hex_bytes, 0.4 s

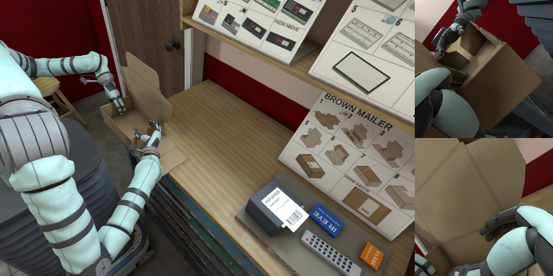R -196 610 617, -68 12 72, 71 -15 69, 52, tips 19 9 105, 18 73 105, 5 73 105. L -343 657 773, 10 99 -10, -70 14 70, 53, tips 13 -11 104, 18 -79 105, 3 -75 105. Base. Camera 1536, 5 72 69, 100 -7 0

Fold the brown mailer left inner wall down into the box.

80080080080080080052F8008008008008008008008008007BF64F5116B88017CA5F38008008007FF8A48147FF84E800800800800
